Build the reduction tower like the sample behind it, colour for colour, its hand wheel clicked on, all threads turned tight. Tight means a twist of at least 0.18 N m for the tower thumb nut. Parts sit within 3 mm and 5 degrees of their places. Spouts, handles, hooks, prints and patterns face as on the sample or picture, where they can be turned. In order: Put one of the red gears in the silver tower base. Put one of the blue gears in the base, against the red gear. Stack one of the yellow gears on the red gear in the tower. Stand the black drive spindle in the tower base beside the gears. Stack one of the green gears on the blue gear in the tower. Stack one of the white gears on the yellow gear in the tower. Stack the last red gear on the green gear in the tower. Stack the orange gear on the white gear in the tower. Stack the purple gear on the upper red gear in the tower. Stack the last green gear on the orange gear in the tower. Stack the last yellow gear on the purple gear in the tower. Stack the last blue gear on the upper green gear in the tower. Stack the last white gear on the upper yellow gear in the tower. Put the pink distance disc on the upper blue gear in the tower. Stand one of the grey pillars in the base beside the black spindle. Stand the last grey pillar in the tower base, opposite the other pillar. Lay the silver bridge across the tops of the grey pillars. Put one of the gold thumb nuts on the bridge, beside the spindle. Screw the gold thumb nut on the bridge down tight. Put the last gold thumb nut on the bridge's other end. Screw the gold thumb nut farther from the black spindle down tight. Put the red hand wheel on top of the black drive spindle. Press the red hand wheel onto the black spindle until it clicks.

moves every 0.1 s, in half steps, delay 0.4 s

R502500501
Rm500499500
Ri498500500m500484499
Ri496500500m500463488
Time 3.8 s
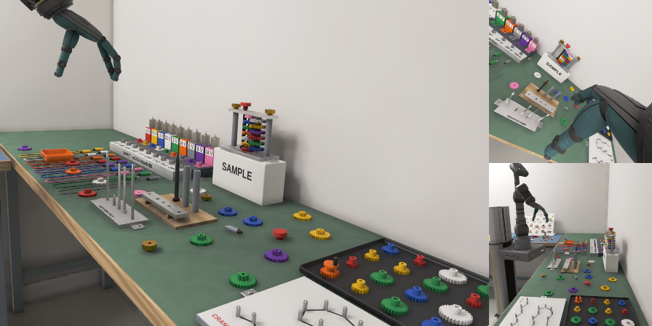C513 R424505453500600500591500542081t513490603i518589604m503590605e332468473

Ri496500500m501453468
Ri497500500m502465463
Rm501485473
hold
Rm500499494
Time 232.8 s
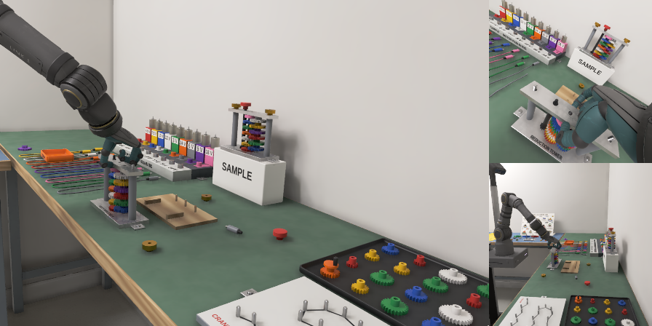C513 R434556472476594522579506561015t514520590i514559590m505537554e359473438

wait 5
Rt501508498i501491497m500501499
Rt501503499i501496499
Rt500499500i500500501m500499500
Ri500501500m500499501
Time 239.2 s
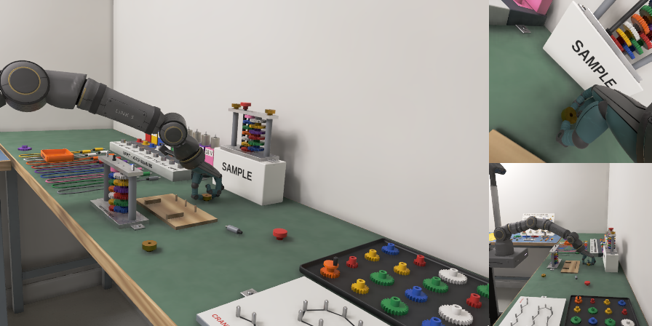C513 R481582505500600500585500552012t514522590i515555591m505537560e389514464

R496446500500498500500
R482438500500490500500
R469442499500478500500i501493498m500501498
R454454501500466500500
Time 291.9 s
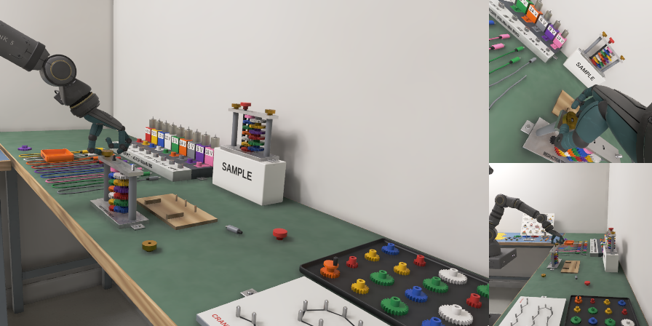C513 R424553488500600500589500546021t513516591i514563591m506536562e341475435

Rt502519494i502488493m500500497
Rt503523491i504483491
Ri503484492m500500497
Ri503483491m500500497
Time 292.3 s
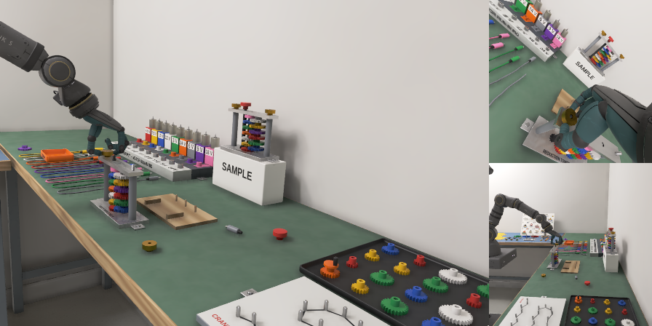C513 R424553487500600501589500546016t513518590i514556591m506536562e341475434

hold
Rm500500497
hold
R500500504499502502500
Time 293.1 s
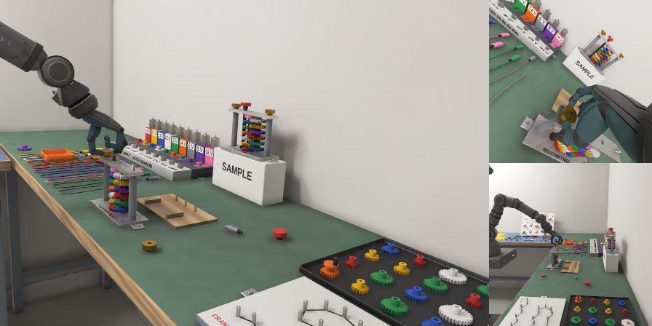C513 R424553486500600501589500545009t513523590i520554590m506537555e341475434

R503500504498566499500
R503500504498568499500
R503500499500488500500t510518491m500500499
hold
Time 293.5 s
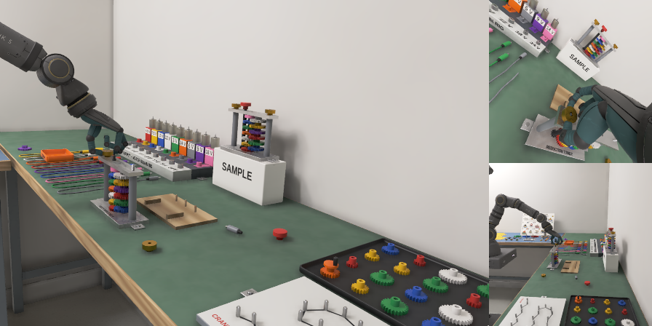C513 R423553486499600501596501528009t511524590i521554590m506538553e339476437

R506498492t509520489i498483491
hold
hold
R507500486500516500500t502520490i502484492
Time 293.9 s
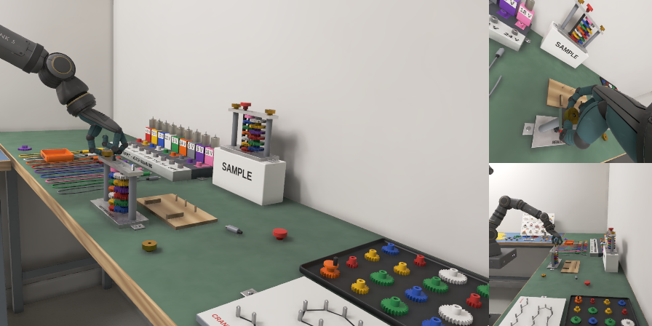C513 R423553487498600501599502512008t513525590i521552589m506538553e335478444

R507498479498534499500t498514493i503485492
R505496478498556499500t496510496i502488495
R503496477498570499500t494507497i502490495
R500496478498568499500t493500500i500495498
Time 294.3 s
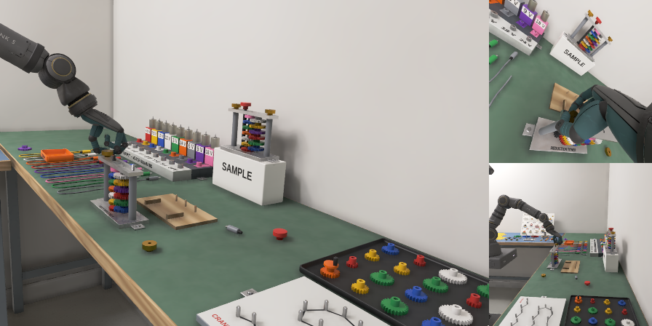C513 R424553488499600501598501519000t522532587i515549589m506538552e337477441

R499498479498556499500t493498501i498498499
R499498479500534500500t493496501i497500499
Rt494498501i499499500
Rt494498501i499500500m500500501
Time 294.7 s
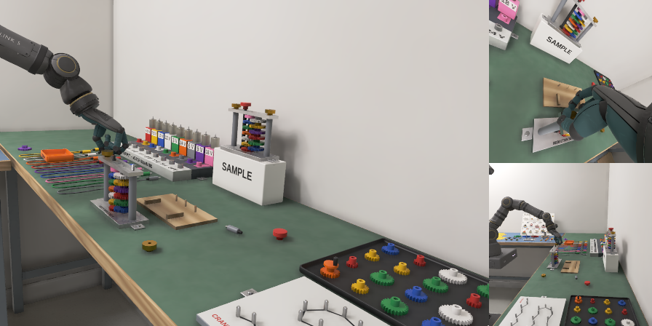C513 R424553488499600500599501487000t523537587i519546589m506538552e334480448

Rt494497502i499501501m500500502
R497498476500504500500m500500503
Rt495497502i499501501
Rt495494502i499504501m500499503
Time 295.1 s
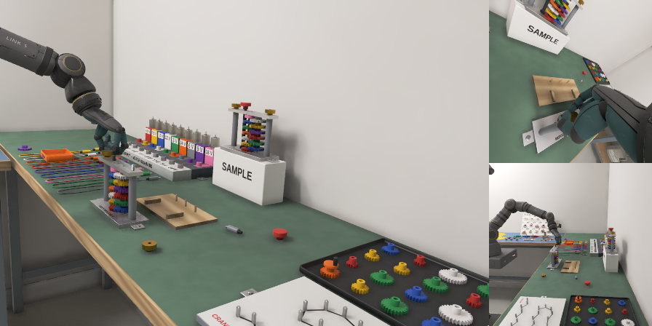C513 R425553488500600500595500469000t520533588i516547590m506538553e334485453

R498498474t494488502i498510501m500500505
Rt494485502i498513501m500499506
Rt493487502i499510500
Rt490491500m500500503
Rt493496498
Rt495499498
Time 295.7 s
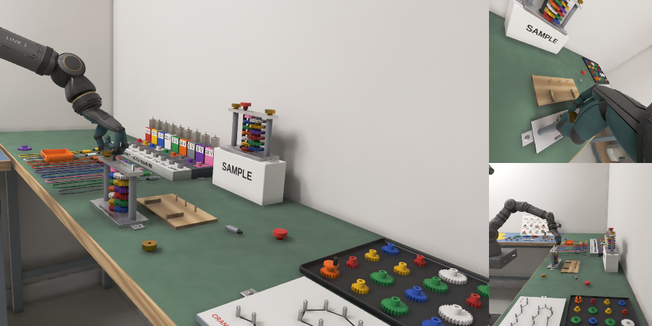C513 R425553487500600500595500468004t522528590i515552591m506537557e334485453

R500498500t500502499
hold
hold
Rt501501500
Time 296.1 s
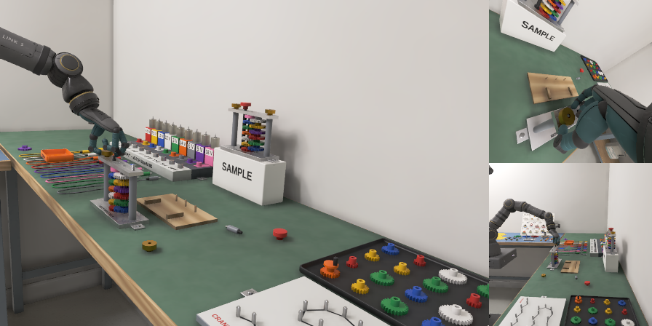C513 R424553485500600500594500467023t513514591i514562592m506537562e334484453

R501500498500496500500
R501500498500478500500
R501500498500454500500
R504502497502420501500
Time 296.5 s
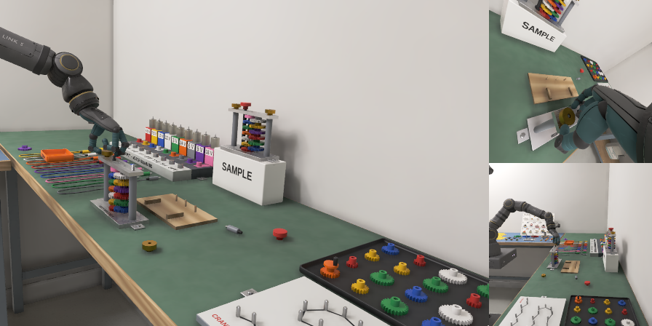C513 R424553485500600500594500467021t513516590i514562591m506537562e334484453

R503502499502398501500
R503498499501400498500
R503494499501420498500
R502494501501452498500
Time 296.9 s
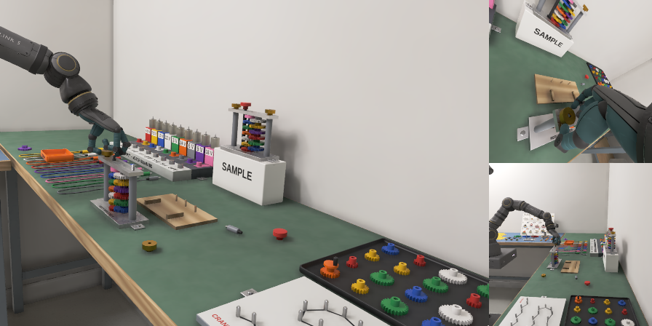C513 R424553485500600500599500485021t513516590i514562591m506537562e334482450

hold
R502498501
hold
hold
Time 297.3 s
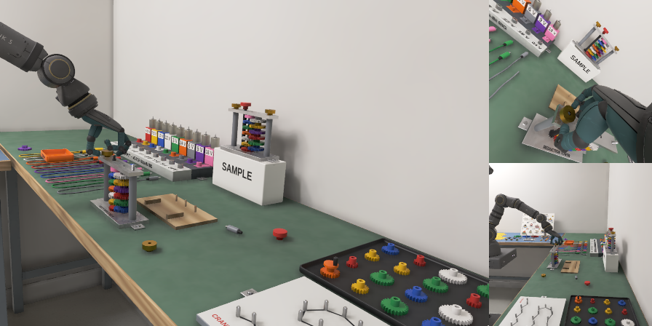C513 R424553485500600500592500540021t513516590i514562591m506537562e339475436

R499502502t501503500i500497500
R497502505t501508500i501492500
R499502506t501509500
Rt500504499i500496498m500500499
R501500503t501510496i501492495m500500497
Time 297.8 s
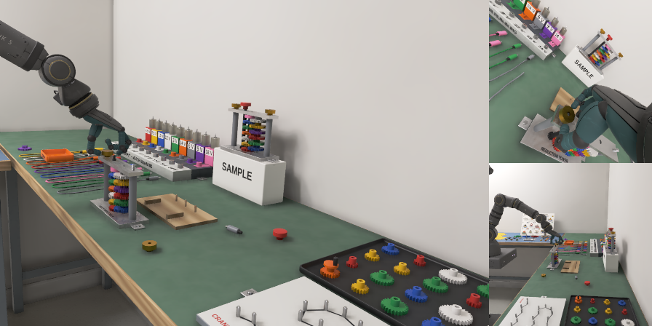C513 R425553485500600500589500545021t513516590i514562591m506537562e341475434

Rt502517492i503486491
Rt503518492i503486492m500500497
Rt503520492i503484492m500500497
hold
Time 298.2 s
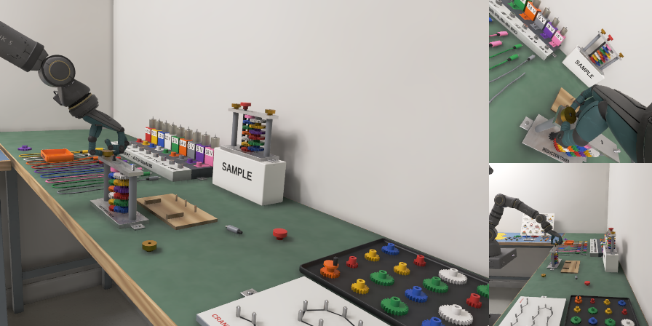C513 R424553486500600500590500545013t513521591i514556591m506537562e341475434

Ri502483492m500500497
Rt503519491
R499498506500500500500
R499500506500512500500t504519490m500500498
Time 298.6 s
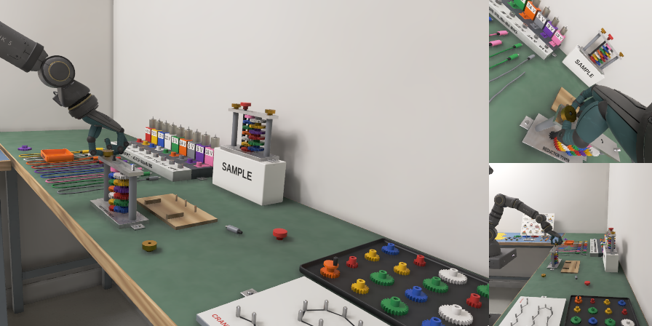C513 R424553486500600500590500544010t513524589i516555590m506537558e341475434

R499500506500530500500
R499500506500552500500
R499500506500568500500m500501498
R499498506500580500500
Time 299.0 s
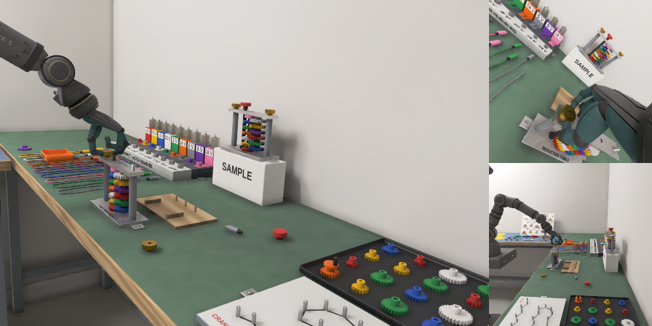C513 R424553485500600500590500544009t513524590i517554591m506537556e341475434

R499498506498584499500
R501498507498584499500
R500498509498582499500t510517491
R498498508499566497500
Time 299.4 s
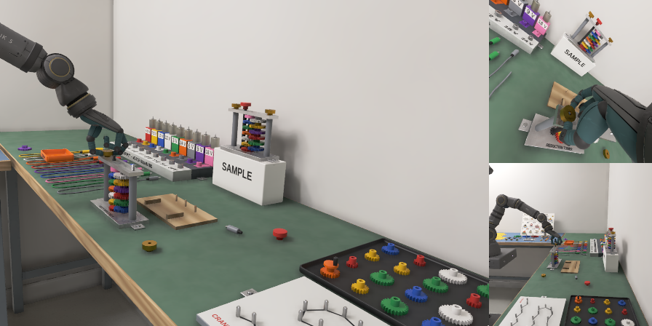C513 R424553485499600500598501518008t511525590i517553590m506537554e337477440

R498498512501546498500t510519490i501484491
R502498514500532500500
R502498514500528500500t509516493i501486493
R501498516498528499500t510511495i502489495
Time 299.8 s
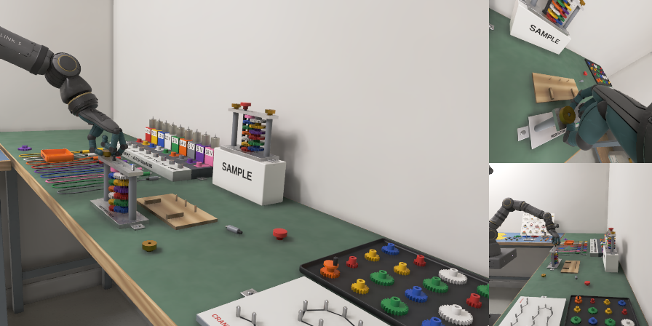C513 R424553485499600500595501468005t507527589i517551590m506538553e334484452

R501498516498528499500t510507497i501492497
R501498516500532500500t510503499i501495498
R501498516500534500500t510501500i501497499
R502500517500526500500t510500500i500498499
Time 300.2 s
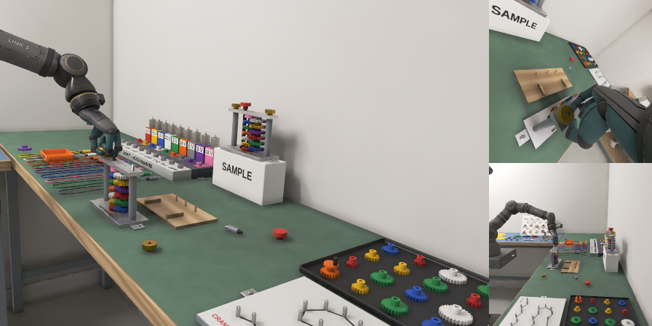C513 R423553484500600501583501445000t506532588i516548589m506538553e335488457

Rt510499501i500499500
Rt510498501i500499500m500500502
Rm500499503
R503502504t510497501i500499500m500499503
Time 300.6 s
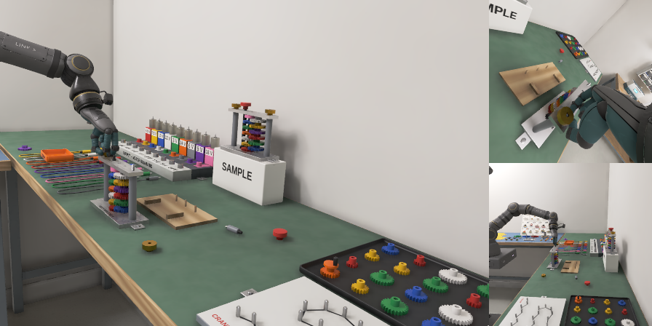C513 R423553484500600500571500430000t505532589i516549590m506538553e337492460

Rm500499503
Rt509500501i500497500
Rt508499501i500499500
Rt508501501i500498500m500500501
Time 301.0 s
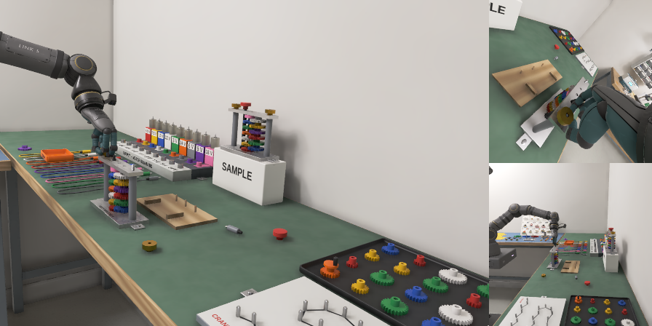C513 R423553484500600500567500426000t505531589i516550591m506538554e338494461

Rt507499501i500499500
R504498509t506494502i499505500m500500502
Rt505488502i498512500m499501503
Rt505487501i498513500m499501503
Rt506486501i499509500m500500503
Rt508489501i499507500
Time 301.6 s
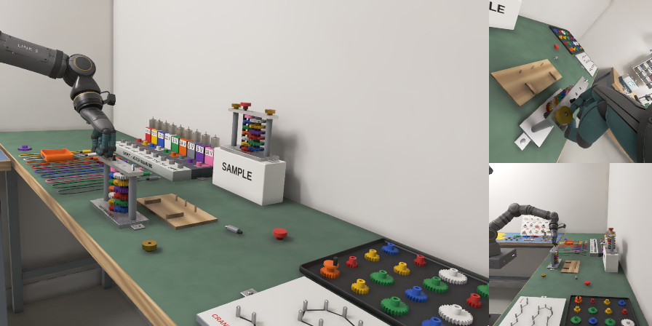C513 R423553483500600500567500426000t507531589i515548591m506537557e337493461

Rt506493500i499505500
Rt502499500m500500501
Rt499502500i499505501
Rt498503500i499505501
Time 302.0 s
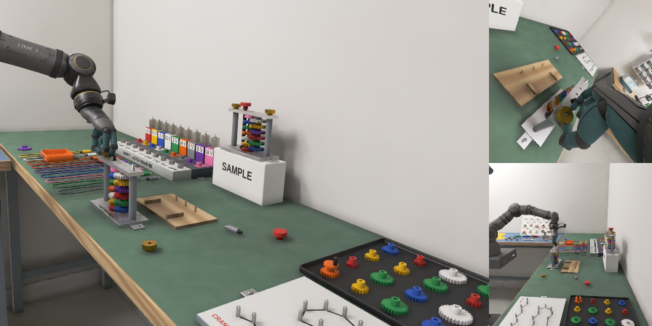C513 R423553485500600501567500426017t510519590i514559591m505537561e337493461

Ri499506501
hold
R508500502500488500500i499506501
R511500513499466502500
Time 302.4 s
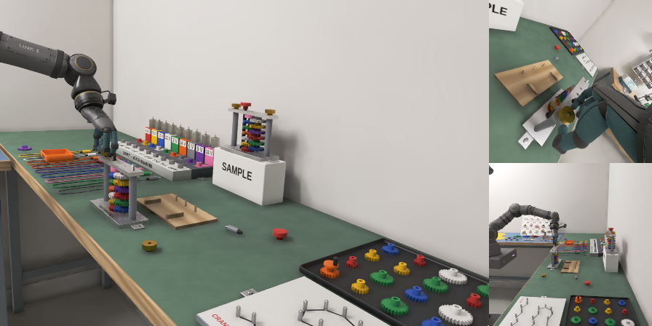C513 R423553485500600500567500426022t515514591i514560591m505537562e338493461

R513502518499434502500
R511502513499400502500
R504500505502376501500i500498500
R500500500502364501500i500496500
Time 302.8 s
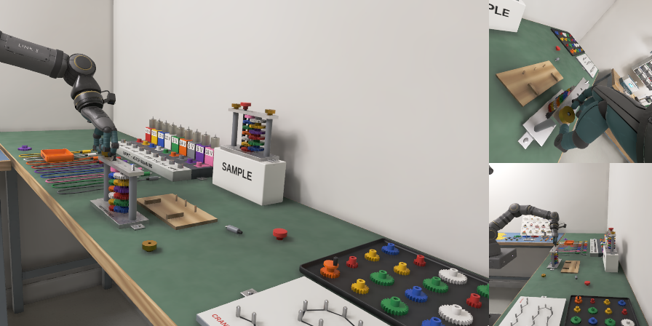C513 R423553486501600500570499429021t514516591i514562591m505537562e337493461

R500500500502372501500
R502496501501396498500
R503494499502428496500
R503494499501460498500
